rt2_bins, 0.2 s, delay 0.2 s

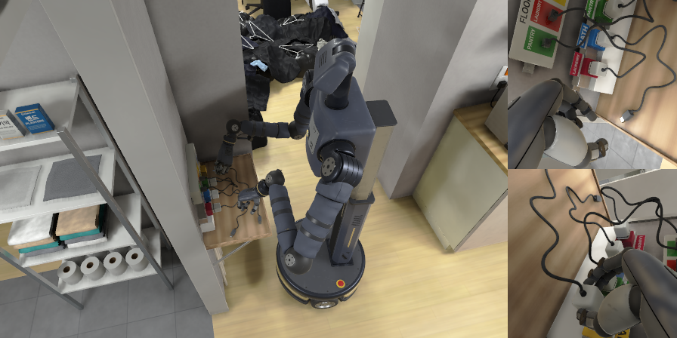R 515 -173 104, 55 -1 -84, -9 99 -7, 27, tips 15 26 125, 23 67 125, 6 68 125, -10 43 56, -22 42 51. L 391 113 165, 17 34 -93, -89 45 0, 15, tips 15 -26 124, 15 -68 125, 7 -44 74, -10 -40 66, -22 -39 60. Base. Camera 331 887 1385, 1 -63 -78, -100 5 -6

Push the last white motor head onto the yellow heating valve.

0 136 125 125 127 128 126 223 128 128 128 128 128 128 128 128 128 128 128 128 128 128 128 128 128 128 128 128 128 214 128 128 128 128 128 128 128 128 128 128 128 128 128 128 128 128 128 128
